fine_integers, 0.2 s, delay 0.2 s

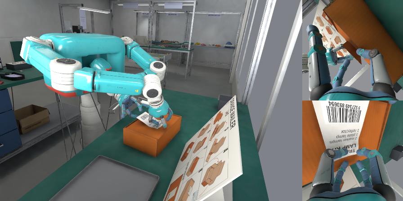R 561 -17 100, -4 50 -86, 64 68 37, 32, tips 0 -24 123, 22 0 123, 0 22 123, -24 0 124. L 440 -37 107, 93 -9 -34, -35 -5 -94, 27, tips 0 22 124, 91 0 113, 0 -18 123, -96 0 109. Base. Camera 929 -616 475, -55 75 -37, 80 60 5
56144,-1705,9994,-9439,-26792,-7017,3234,0,-2398,12329,2151,0,12296,0,2176,12311,-2448,0,12369,44023,-3725,10707,-14812,14957,-11257,2691,0,2191,12386,9091,0,11310,0,-1840,12328,-9588,0,10858,0,0,0

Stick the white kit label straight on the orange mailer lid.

56120,-1991,8665,-9425,-26789,-6901,4180,0,-3296,12626,2183,0,12308,0,2123,12328,-3242,0,12668,42907,-3840,10450,-14881,14961,-11237,2596,0,1987,12296,9417,0,11043,0,-1841,12264,-9569,0,10893,-15,0,0
